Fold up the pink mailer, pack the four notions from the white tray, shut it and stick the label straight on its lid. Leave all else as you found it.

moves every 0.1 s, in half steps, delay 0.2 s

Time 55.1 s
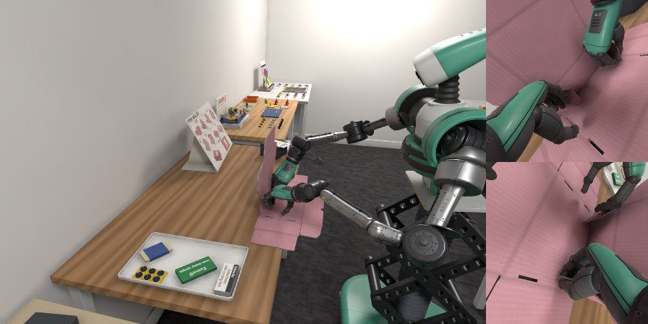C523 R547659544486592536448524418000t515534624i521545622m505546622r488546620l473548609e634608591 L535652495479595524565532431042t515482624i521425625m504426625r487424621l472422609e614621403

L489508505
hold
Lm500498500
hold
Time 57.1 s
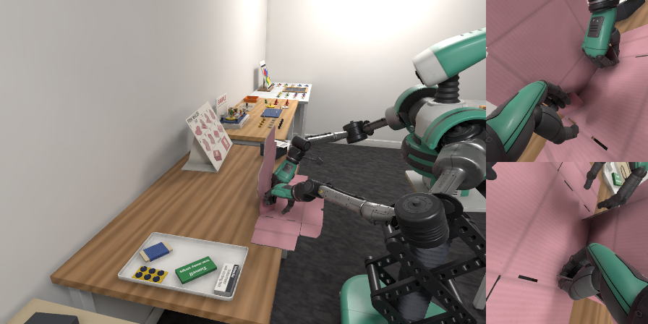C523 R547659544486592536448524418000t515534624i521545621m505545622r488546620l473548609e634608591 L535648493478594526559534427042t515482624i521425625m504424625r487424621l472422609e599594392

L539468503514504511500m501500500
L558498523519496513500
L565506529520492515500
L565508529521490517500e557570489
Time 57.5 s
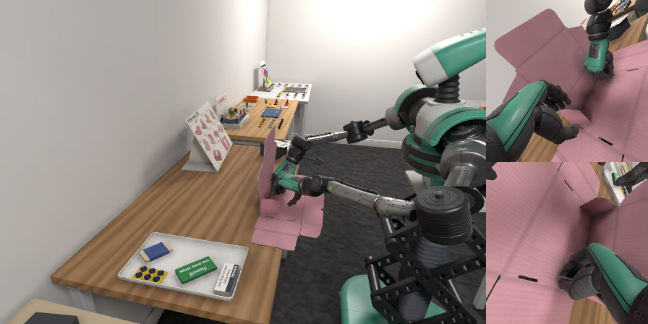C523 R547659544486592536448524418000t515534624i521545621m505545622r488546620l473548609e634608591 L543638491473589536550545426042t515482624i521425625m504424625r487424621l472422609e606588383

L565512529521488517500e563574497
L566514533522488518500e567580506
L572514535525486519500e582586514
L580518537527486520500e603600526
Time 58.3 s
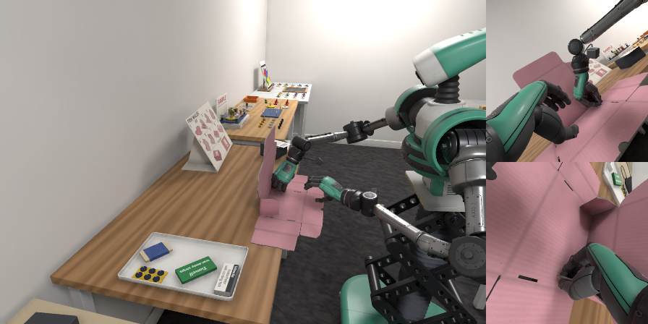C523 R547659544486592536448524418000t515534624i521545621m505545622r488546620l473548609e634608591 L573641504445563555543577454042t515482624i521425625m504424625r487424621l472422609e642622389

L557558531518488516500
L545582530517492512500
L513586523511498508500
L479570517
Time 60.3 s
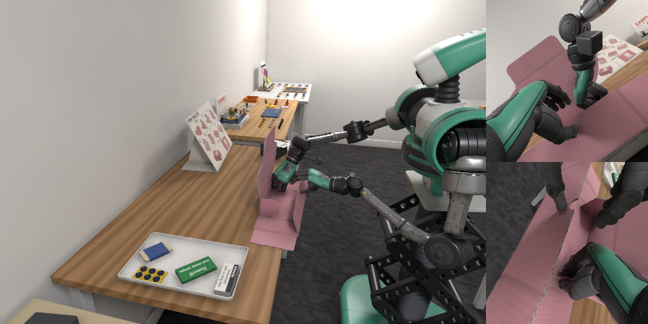C523 R547659544486592536448524418000t515534624i521545622m505546622r488546620l473548609e633608591 L557642519438570535562571467040t515480624i521425625m504424625r487424621l472422609e646639422

L477518507t499497499
Lt499499500
L493508503t499501500
Lt500503501
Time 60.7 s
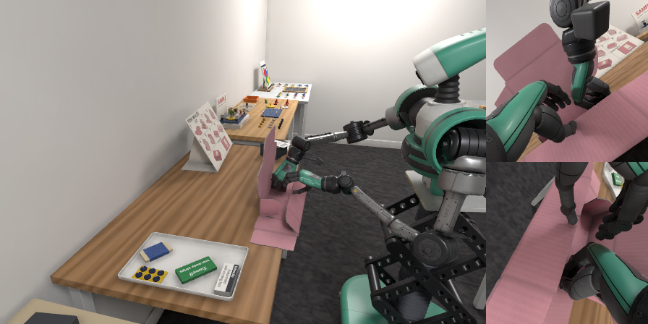C523 R547659544486592536448524418000t515534624i521545622m505546622r488546620l473548609e634608591 L552645521441574532565567465035t514474623i521425625m504424625r487424621l472422609e639639425

L492508502t500504501
L497506499t500506501
L519496493503502505500t500507501
L542490482506504513500t500507501
L560496467508508516500t501506501e571492449
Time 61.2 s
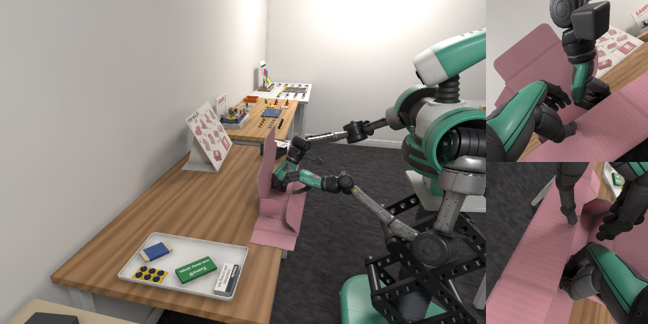C523 R547659544486592536448524418000t515534624i521545621m505545622r488546620l473548609e634608591 L552644521440573532565568466037t514476624i521425625m504424625r487424621l472422609e641640424

L564508454510510515500t501506501i500499500l500499500e583482436
L556516440508512512500e583474432
L540518430503510505500t500504500i500498500m500498500r500498500l500498500
L510514422496504495500t500500499i500498500
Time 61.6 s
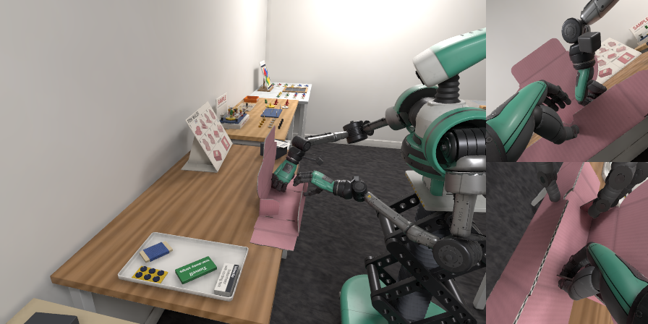C523 R547659544486592536448524418000t515534624i521545621m505545622r488546620l473548609e634608591 L564643514435565540555576467045t515484625i521425625m504424625r487424621l472422609e656637413

L484508419492498488500t500501500i500497500m500497500r500497500l500497500
L468508418490494485500r500497500
L466508419490494483500t500502500i500497500m500497500r500497500l500497500e456448421
L466508419490492483500m500497500r500497500e454440422
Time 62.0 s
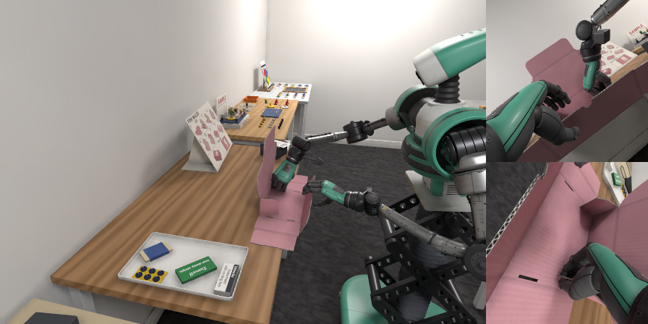C523 R547659544486592536448524418000t515533624i521545621m505545622r488546620l473548609e633608591 L566645497438568540557574464049t515486625i521422625m504422626r487422621l472419609e657629398

L466508419490492483500t500502500i500497500m500497500r500497500l500497500e458434427
L466508419490494483500t500503500i500497500m500497500r500497500l500497500e465428435
L467506427490494483500t500502500
L479504455
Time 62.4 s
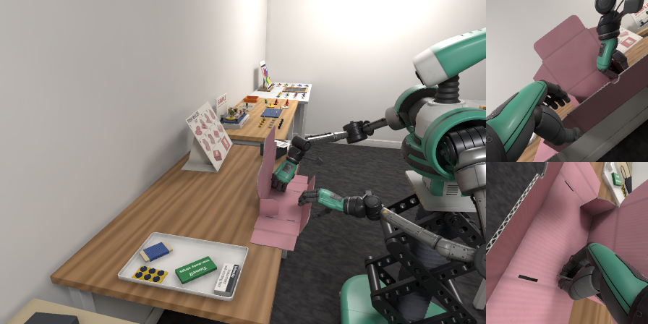C523 R547659544486592536448524418000t515534624i521545621m505545622r488546620l473548609e634608591 L561646482443576533566565463053t515487625i521419625m504419626r487418621l472417609e650619386

hold
L496502500
hold
L495502503
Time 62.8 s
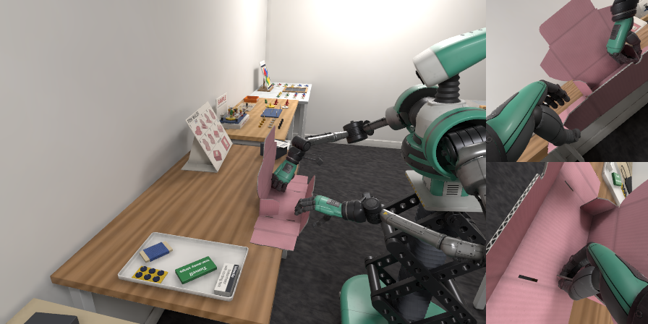C523 R547659544486592536448524418000t515534624i521545621m505545622r488546620l473548609e634608591 L557647472448581528571559462057t515489625i521417625m504417625r487416621l472414609e646610379

L479502508499500498500
L457500516499502498500
L440496524498508496500
L440492527495516494500
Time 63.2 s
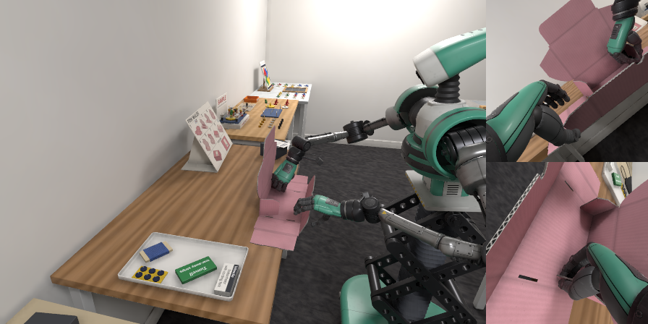C523 R547659544486592536448524418000t515534624i521545622m505545622r488546620l473548609e634608591 L554646473449581528571558461057t515489625i521417625m504417625r487416621l472414609e643611380

L444490531494522492500
L450490535493524490500
L457490545493524490500
L464492550494524492500
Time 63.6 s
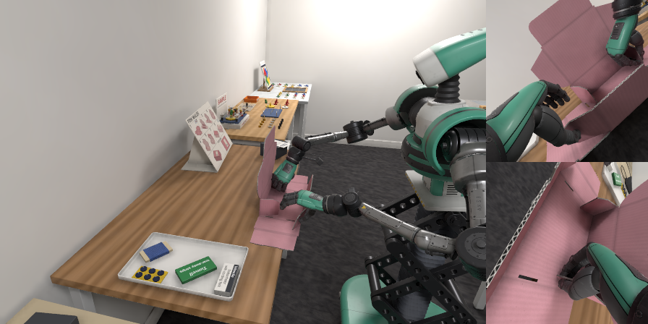C523 R547659543486592536448524418000t515534624i521545621m505545622r488546620l473548609e634608591 L544644478457585531568553450059t515491625i521417625m504417625r487416621l472414609e626606381

L476494556494524492500t500497500
L488496559494526492500
L500496560492526493500
L508498558492526493500t500496500
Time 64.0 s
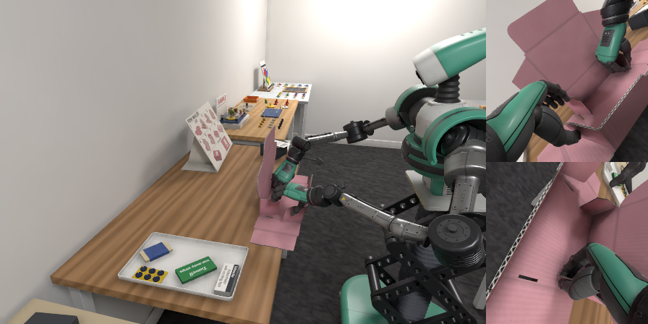C523 R547659543486592536448524418000t515534624i521545621m505545622r488546620l473548609e634608591 L540643489467588533562547437059t515491624i521417625m504417625r487416621l472414609e613602385

L517502554492526493500
L524504551492526493500
L532508544493522494500t502497500
L536510538496518495500
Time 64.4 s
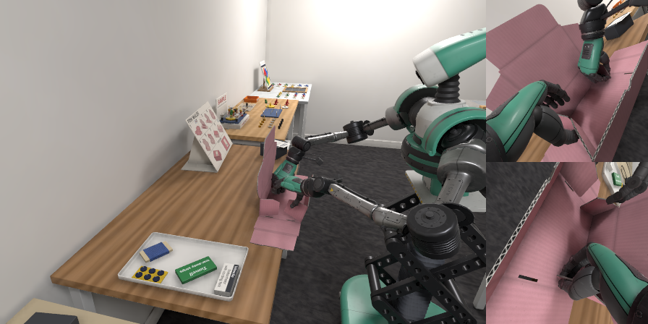C523 R547659543486592536448524418000t515534624i521545621m505545622r488546620l473548609e634608591 L544643499477592533551540424057t514489624i521417625m504417625r487416621l472414609e604598390

L529510528496512497500
L511506515t502499500
Lt502500500
L496504502501500497500
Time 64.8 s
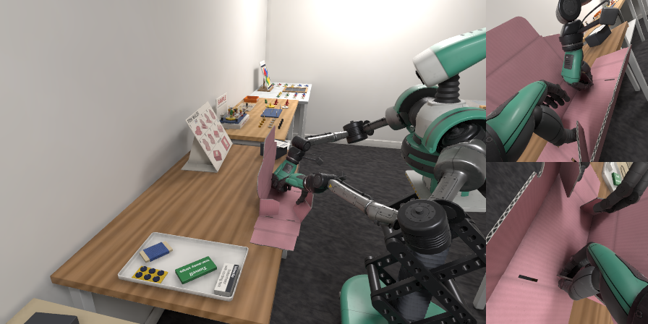C523 R547659544486592536448524418000t515534624i521545621m505545622r488546620l473548609e634608591 L550644505481593532544537418056t515487624i521417625m504417625r487416621l472414609e602599393

Lt501501500
hold
L490502498500498500500t501502500
L472498482503490501500
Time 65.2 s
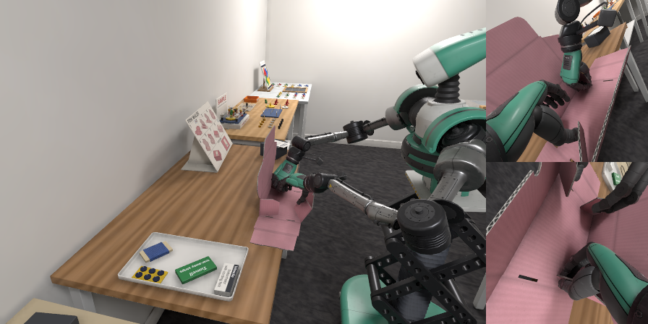C523 R547659544486592536448524418000t515534624i521545621m505545622r488546620l473548609e634608591 L551644505482593533544537418056t515488624i521417625m504417625r487416621l472414609e602598392

L455492462506480504500
L454484440510470506500t500502500
L465482426512466507500t500501500m500501500r500501500l500501500
L484494424517472512500t499500500e563498450
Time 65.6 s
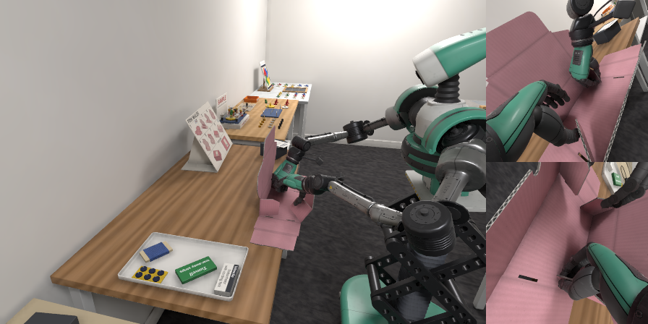C523 R547659543486592536448524418000t515533624i521545621m505545622r488546620l473548609e634608591 L544642497476591534553542426057t516489624i521417625m504417625r487416621l472414609e606599389

L501508427518480516500e570496451
L511516435519486517500i500501500e578506459
L516520446517492516500t500499500e585524473
L521528455517498516500e594546488
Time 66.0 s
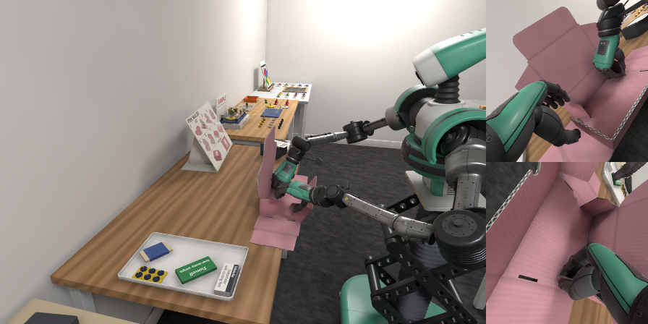C523 R547659544486592536448524418000t515534624i521545621m505545622r488546620l473548609e633608591 L543641482461583540558556441057t515489624i521417625m504418626r487417621l472415609e620598379

L521530455516500515500e608566504
L520532453514498515500t500499500i500501500m500501500r500501500l500501500
L524538440518498520500t500496500i500502500
L533548425525498526500t500499500i500501500
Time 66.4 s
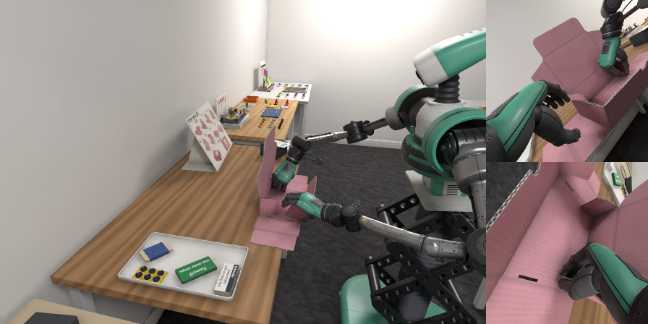C523 R547659543486592536448524418000t515533624i521545621m505545622r488546620l473548609e634608591 L548644475453574548553567447056t515489624i521418625m504418626r487417621l472415609e634606378

L540562408529498528500t500498500i500501500m500501500r500501500l500501500
L540572408530496530500t500501500
L528586420526498527500
L506602442518498520500
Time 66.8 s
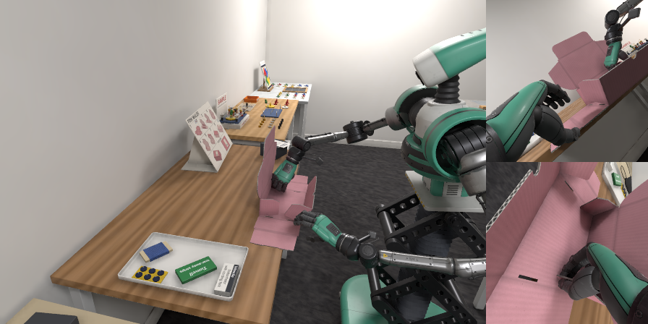C523 R547659544486592536448524418000t515534624i521545622m505545622r488546620l473548609e633608591 L556655457439553560537585463053t515487624i521419625m504419626r487418621l473417609e668625396

L479604466511500510500
L456592488
L445558502
L443512511
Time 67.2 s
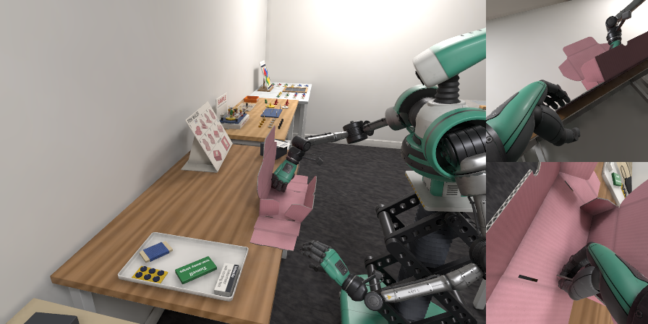C523 R547659544486592536448524418000t515534624i521545621m505545622r488546620l473548609e633608591 L555674448435540564529592472053t515487624i521420625m504419626r487419621l473417609e660633407

L452474512496502497500
L468450507493506494500
L478440506491508491500i500499500m500499500r500499500l500499500
L482438509490512489500
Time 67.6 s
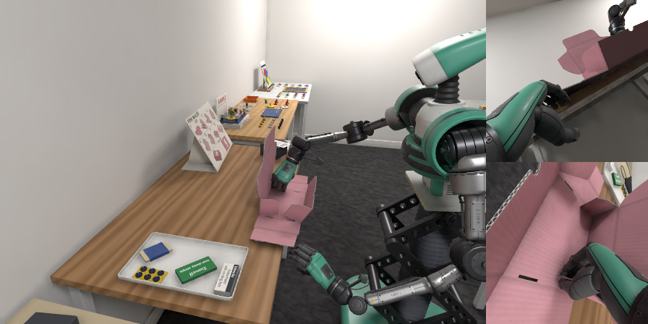C523 R547659544486592536448524418000t515533624i521545621m505545622r488546620l473548609e633608591 L546671449436542564529591470053t515487624i521420625m504420626r487419621l473417609e653633405

L483438515490514489500t500502500i500498500m499497500r500498500l500498500
L484440518489514492500r500499500
L491442522489514492500t500503500i500498500m500496499r500498500l500498500
L497442526489514490500m500498500e484460452
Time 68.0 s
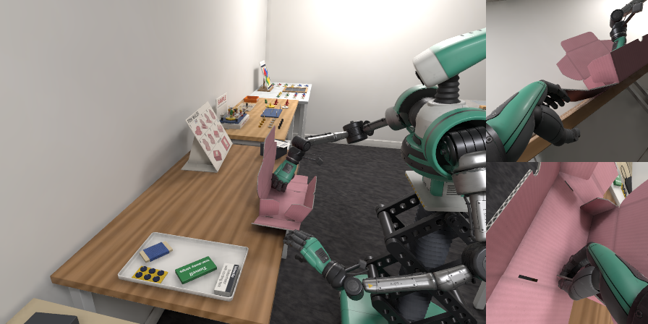C523 R547659543486592536448524418000t515533624i521545621m505545622r488546620l473548609e633608591 L544660451444550566532587462055t515488624i521419625m504418626r487417621l473415609e653628397

L503444530489514490500t500502500i500496500m500498500r500498500l500498500
L506448535487516491500i500496500
L506452541487516491500t500502500i500494500m500498500r500497500l500498500
L506456546488516493500t500502500r500498500
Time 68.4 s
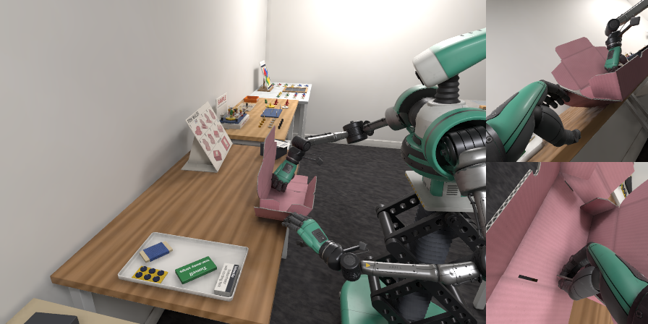C523 R547659544486592536448524418000t515534624i521545621m505545622r488546620l473548609e633608591 L545647457455559567533580451060t515491624i521416626m504415625r487415621l472413609e648618385

L508466545496510491500t500504500i500493499m500497500r500496500l500497499
L508482536511500486500i500494499
L511496528526490481500t500505500i500492499m500496500r500496500l500496499
L511504523536484478500t500504500i500493500m500496500r500496500l500498500
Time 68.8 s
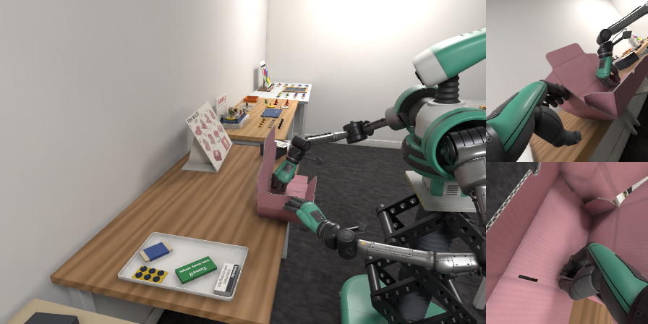C523 R547659544486592536448524418000t515533624i521545621m505545622r488546620l473548609e633608591 L548640464463564567533576445066t515493624i521412625m504413625r487412621l473410609e642611379

L512506521541480478500t500504500i500493500m500496500r500496500l500498499
L512508521541478478500t500504500i500494500m500496500r500496500l500497499
L510508522541478478500t500505500i500495500m500496500r500496500l500495498
L511508523541480478500t500505500i501495500m500495500r500496500l499493497
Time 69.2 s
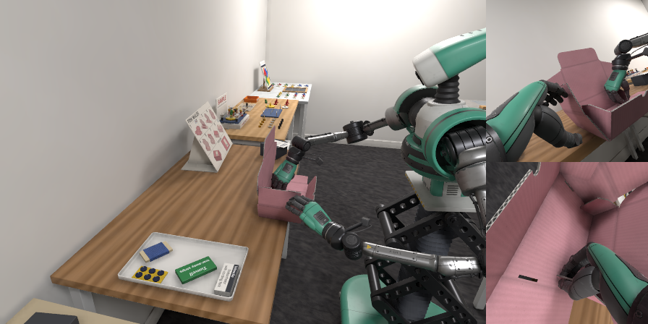C523 R547659544486592536448524418000t515533624i521545621m505545622r488546620l473548609e633608591 L551640469463551578550581470077t515498624i520404625m504408625r487407622l473409609e649618385

L511510523542480480500t500505500i501495499m500495500r500495500l499495498
L513510527540478481500t500504500i501495499m500495500r500495500l500496498
L512506534539476484500t500505500i501495499m500495500r500495500l500495498
L510502544538474491500i501497500
